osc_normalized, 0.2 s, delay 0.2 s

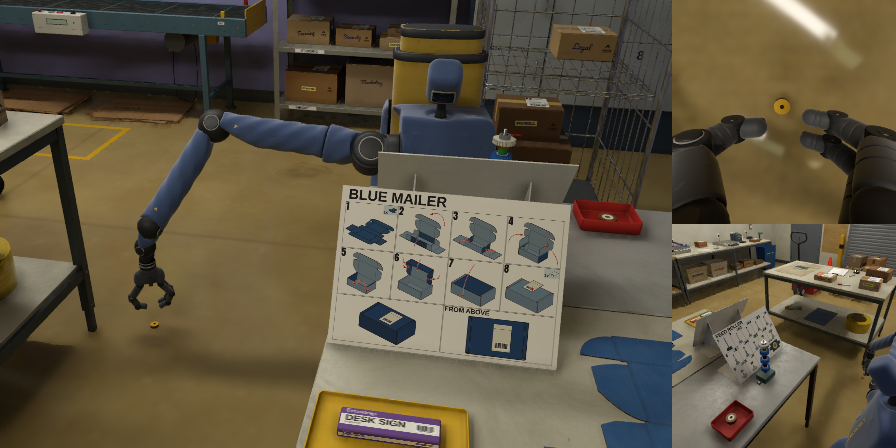R 193 -1038 91, 0 0 -100, -41 91 0, 40, tips 0 -32 158, 15 30 160, -15 31 160. Base. Camera 2179 -266 1529, -88 -4 -47, -5 100 2

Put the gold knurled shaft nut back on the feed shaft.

[0.002, -0.004, -0.083, 0.000, 0.000, 0.000, 0.47, 0.000, 0.000, 0.000, 0.000, 0.000, 0.000, 0.000, 0.000, 0.000, 0.000, 0.000, 0.000]
